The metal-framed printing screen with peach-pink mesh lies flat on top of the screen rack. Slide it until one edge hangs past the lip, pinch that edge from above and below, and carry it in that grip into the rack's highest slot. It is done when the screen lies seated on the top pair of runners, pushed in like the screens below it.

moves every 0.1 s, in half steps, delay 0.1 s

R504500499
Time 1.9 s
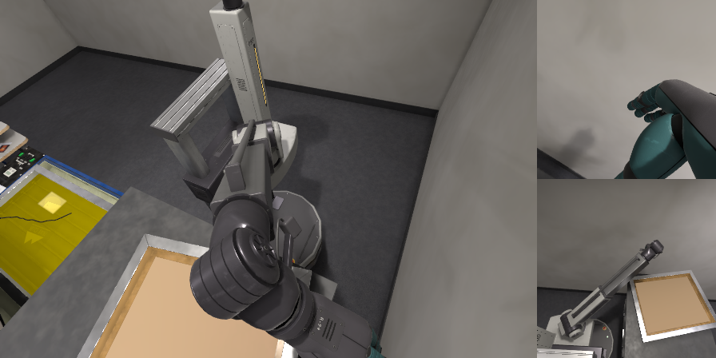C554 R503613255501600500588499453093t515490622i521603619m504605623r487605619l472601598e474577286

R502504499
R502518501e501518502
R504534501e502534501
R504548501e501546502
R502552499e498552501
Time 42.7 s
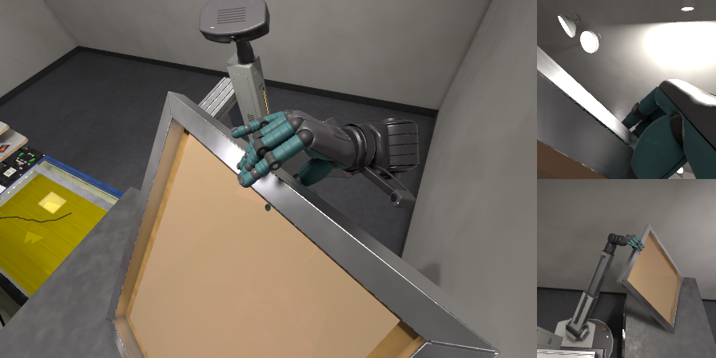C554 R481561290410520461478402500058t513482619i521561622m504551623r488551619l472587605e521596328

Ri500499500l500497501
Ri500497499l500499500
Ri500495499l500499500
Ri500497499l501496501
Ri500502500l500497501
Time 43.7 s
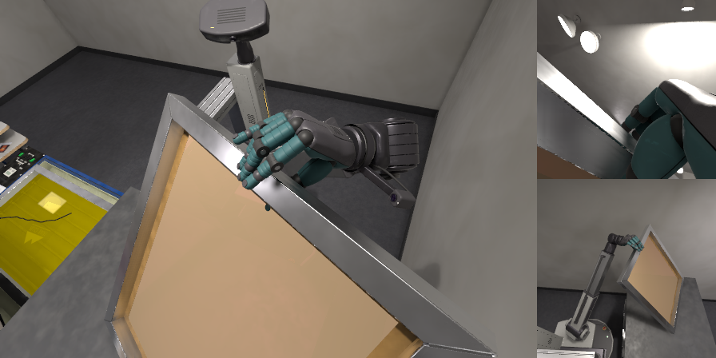C554 R481561290410520461478402500055t513482619i521554621m504551623r488551619l472578607e521596328

Ri500504501l500495500
Ri500504501l500496500
Rl500496500
Rl500494500
Rl500494500
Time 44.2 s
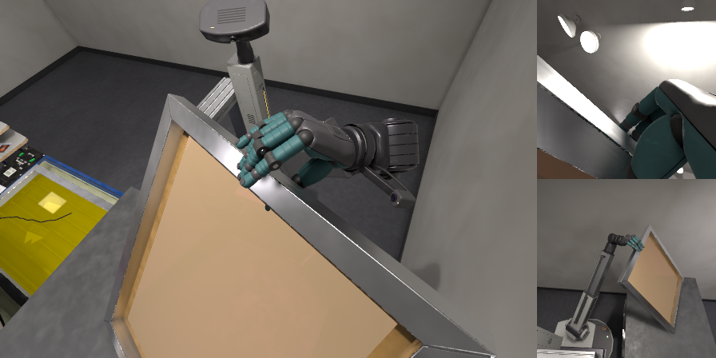C554 R481561290410520461478402500058t513482619i521560622m504551623r488551619l472570608e521596328

Rl501495500
Rl501495500
Rl500495500
Rt502506502i500504501m500499500r500501500l500494500
Rt502514503i500501500m500497498l500493499
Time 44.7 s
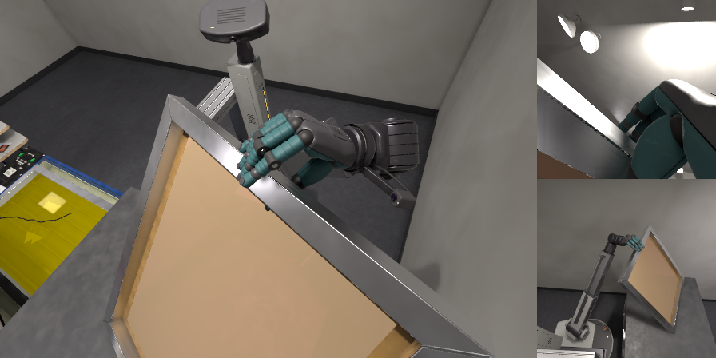C554 R481561290410520461478402500058t513482619i521560622m504551623r488551619l472562608e521596328

Ri500499500
hold
Rm500499500l500499500
hold
hold
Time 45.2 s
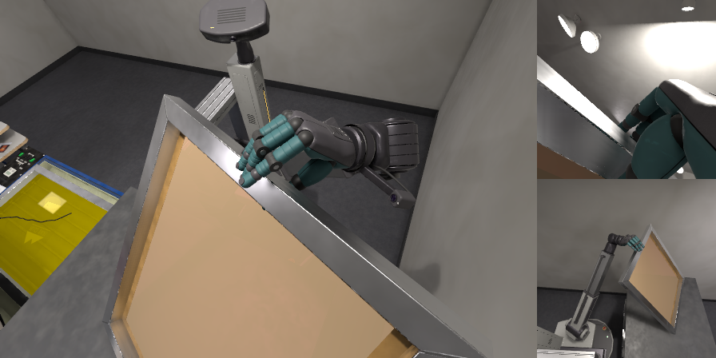C554 R481561290410520461478402500050t514489621i521560622m504548622r487553619l472555607e521596328

hold
R506504505497500503500
R511514509
R519524515495500506500t501508502
R524532520492502509500
R530542525490502509500
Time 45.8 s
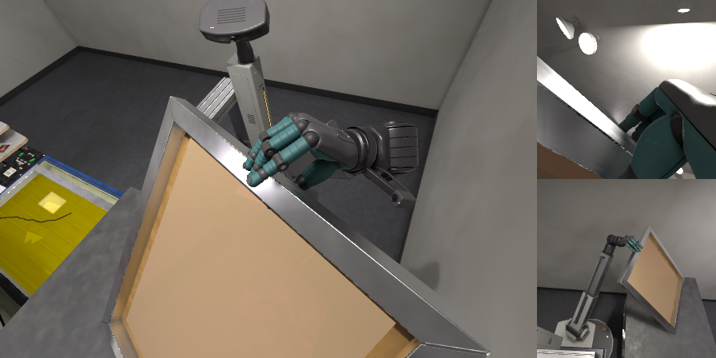C554 R483564292410517460480402502050t514489622i521560622m504548622r487553619l472554607e522600330

R533550528491500511500t502509501
R534556530489500512500t502510501i500499500
R534558530489500512500
R533560528489502512500t502511501i500498499
R531560527489502512500t502512501m501499499
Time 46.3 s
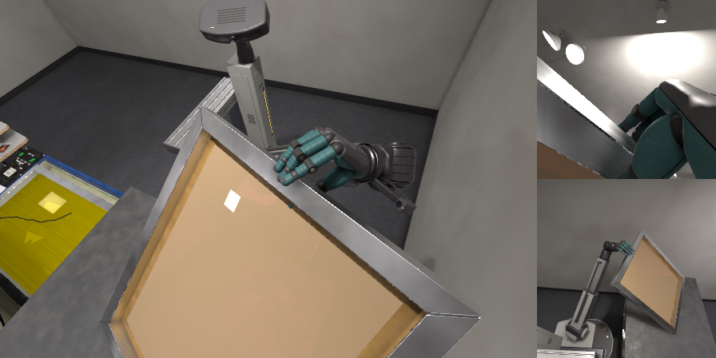C554 R491577299409505459489401510048t513491622i521560622m504548622r487555620l472554607e527619336

R530562525489500512500t502513501i500498499m501498499r501496499
R528562525489500512500t502513501
R526564524489502512500t503513501i500498500m500496498r501494498
R525564522489502512500t503514501r501493497
R523566521487500512500t503515501i499498500
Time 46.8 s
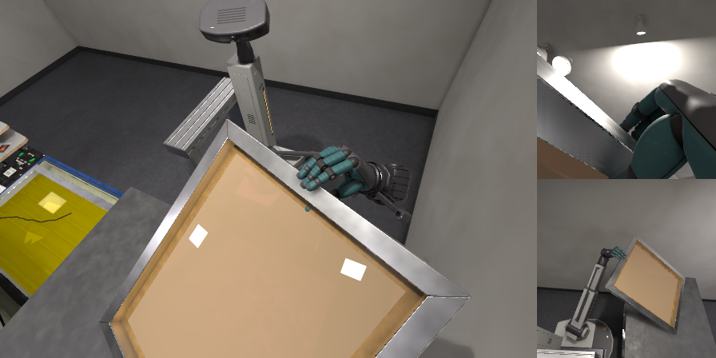C554 R499594307409493459499402519045t513493623i521557621m504549622r487556621l472554607e530640341

R522566519487500512500t503517501i499498499m500495497
R520566517487502512500t503518501i500497499m501494497
R520566517487502512500t504519501
R517568516489502512500t504521501i500498499
R517570514489502512500t504522500
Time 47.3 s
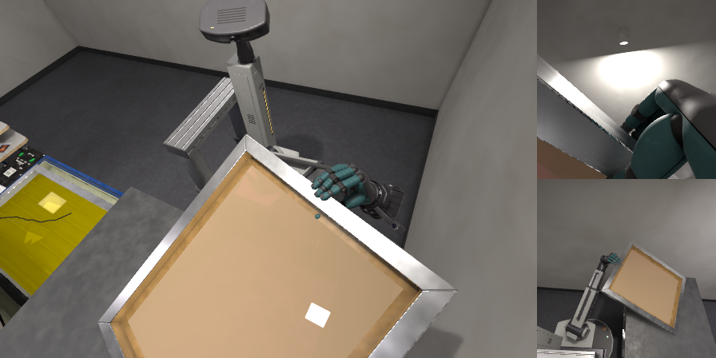C554 R505612312411480460509404528043t513494624i521553620m505549622r488556620l472554607e531661344

R514570513487500512500t504523500i500498499m500493496
R512570511487500512500t504524500r501492497
R509570510487502512500t504524500i500498499m500491495
R511570509487502512500t504525500r501491496
R509570508485500513500t504527500i500498500
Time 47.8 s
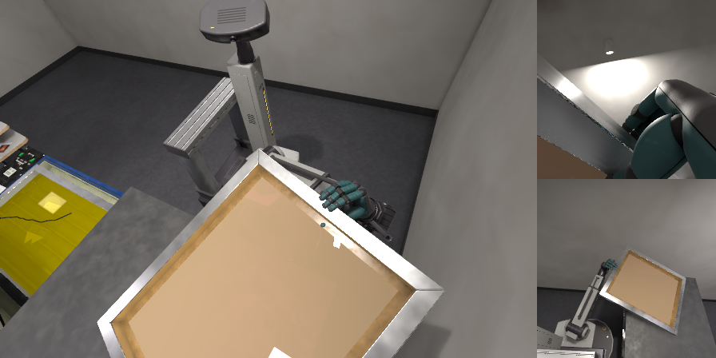C554 R509631316413468462518408536040t513495624i521551619m506549622r488557621l472554607e530681345

R507570509485500513500t505529500i500498500m499490495r501490496
R506570507487502512500t505530499i500497499r501491496
R508568506487502512500t506532499i500496498
R508558506487500512500t508533499m503491495
R506548505488500510500t509535498m503490494
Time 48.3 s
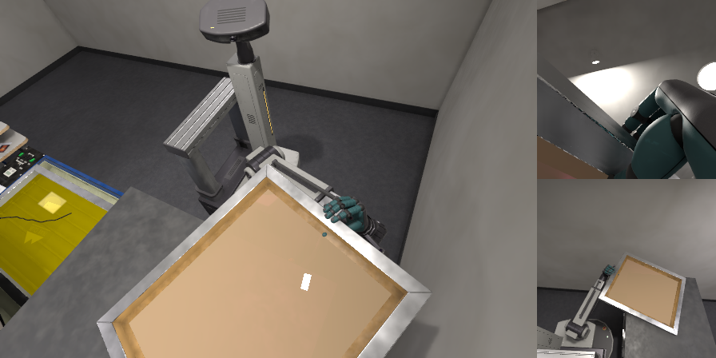C554 R511650318417457466527414544039t511495624i521549619m502549623r488556620l472554607e528701345

R503538503490502507500t509536498m502489494
R502530501491500507500t509535498m501489493
R501526502491500507500
R501522502491500507500
R500512500t510534498m502489494
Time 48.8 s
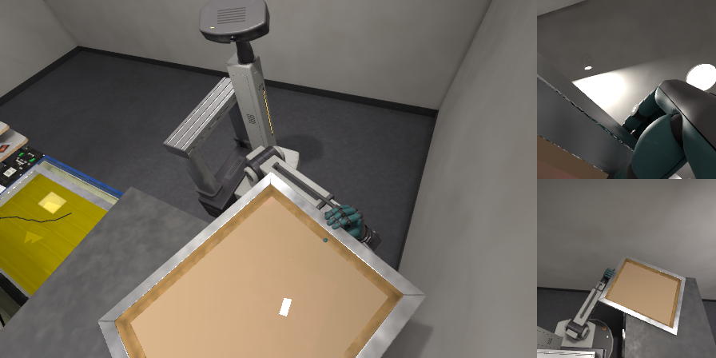C554 R512661319419451468531418548038t511496624i521549619m503549622r488557620l472554607e527711344

Ri499497499
Rt511535498
hold
Rt509526500i500498499m503491495r501494498
Rt503509502i500499500m501497499r500498499
Rt500499500i501500500m499500500r500501500
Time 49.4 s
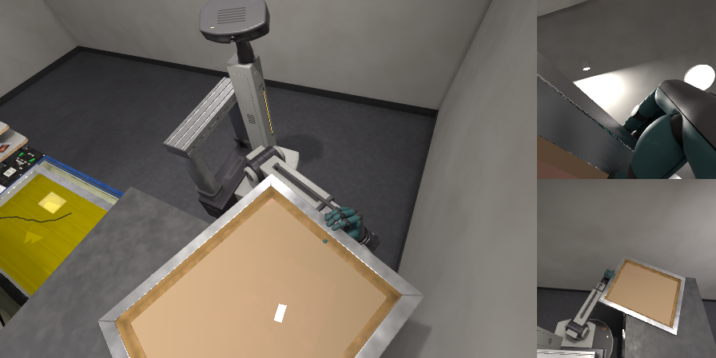C554 R512663319419450468531418548039t511496624i520549619m504550623r488557620l472554607e526713344

Ri500501500m498501500l500501500
R499496498t502502500i500502500m499503500r500502500l500502500
Ri500502500r500502500
Ri500504501m499504500r500504500l500504501
Rt506514501i500512502m499508500r500506500l500509501
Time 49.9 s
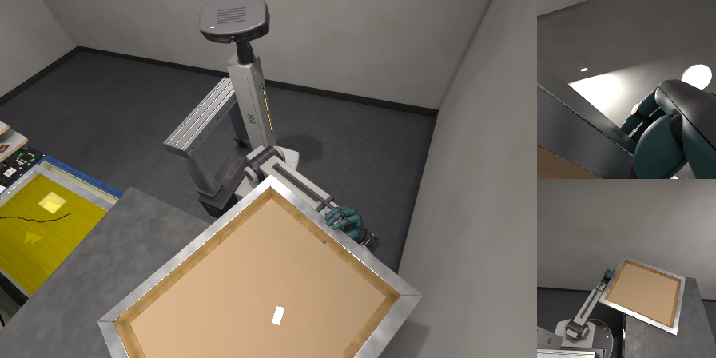C554 R513663319420449469532419550046t507489622i520551619m502551622r487559620l472556607e526713343

Rt508523500i500519503m500515501r500509500l500513501
Rt509526499i501522503m501522502r500513500l500517500
Rt509525496i501520502m501516501r500508500
R502496501499500502500t507516496i500516501m501514500r500511499l501512498
Rt507508496i500512500m502513499r501509499l501509498
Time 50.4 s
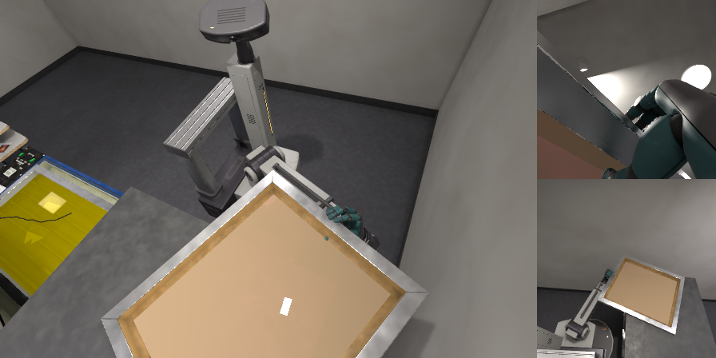C554 R512663319420449469532420550051t513510622i521579623m502574624r487576620l472576608e526713343

Rt506502498i500512499m502513500r501512499l501508498
Rt505496499i500512498m501512500r501517499l500508498
Rt504490501i500512498m500511500r500514500l500508497
Rt504486501i500510497m500511499r500510500l499511496
Rt504485501i500510497m500511500r499508500l500508497
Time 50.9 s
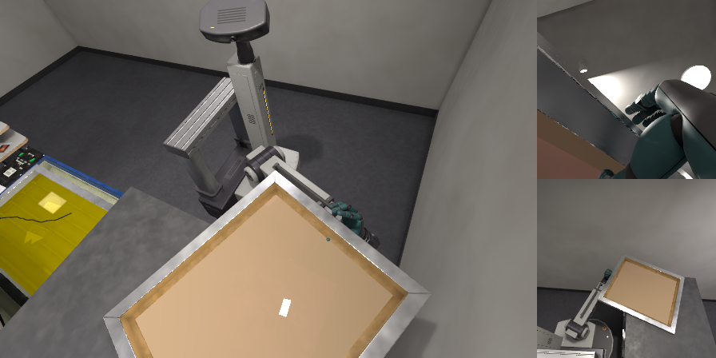C554 R513663320420448469532420550079t516502621i521598621m504593623r488597619l473590604e526713343

Rt503484498i500512495m500511500r500506501l500508496
Rt503486495i500511494m500511498r500508498l499511494
Rt504487493i500511493m500511495r500511495l500509494
Rt501486492i500510493m500511494r500511494l500511493
Rt496493496i500504495m500509494
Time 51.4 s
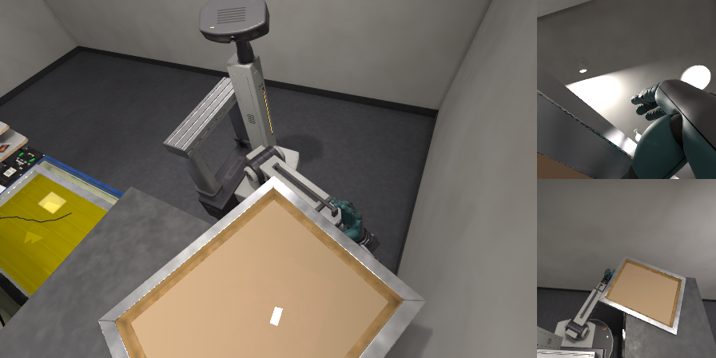C554 R512663319420448469533420550093t520477616i521615614m504611620r488611616l472605596e526713343

Rt495500499i500503496r500506496l500505496
Rt497506502i500500497l499504496
Rt499505502i500500499
R499500498i500498501
R493502491502502499500i500498502
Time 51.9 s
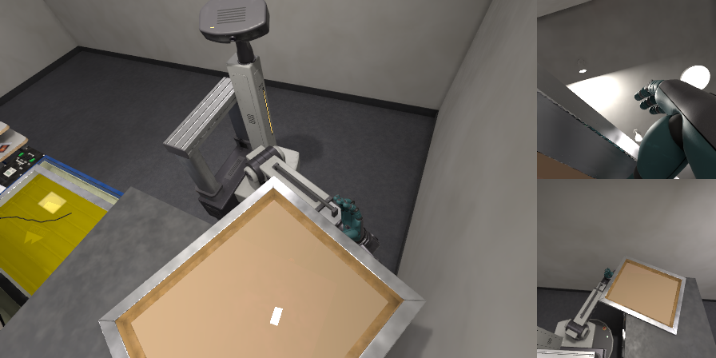C554 R512663319420448469533420551093t515477616i521619609m504618615r488618611l471613590e526713343

R485502485505504496500
R482502482507506496500i500499501
R482502482507504496500
R482502482505504496500
R483502484505504496500
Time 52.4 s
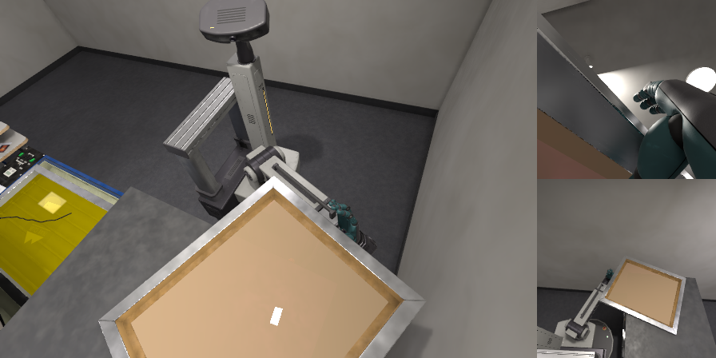C554 R508663316418452470532417546093t515477615i521617611m504618615r488618611l471613589e524713341

R490500488
hold
hold
hold
R504500493500502500500t500501500i500499500r500498502l500498501
R506502486t500507503i500497502m500498501r500494504l500495504
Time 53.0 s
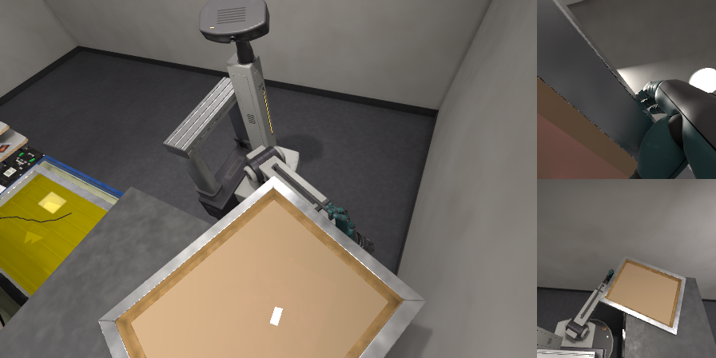C554 R506663314417453470532416544093t515477615i521617611m504618615r488618611l471613589e522713340

Rt501501500i500499501m500499501r500499501l500499501
Rt501503501i500496503m500496503r500498501l500497502
Rt500502501i500495503m500495503r500496503l500495504
Ri500495503m500495503r500495503l500495504
Rt500503502i500495503m500495503r500494503l500495504
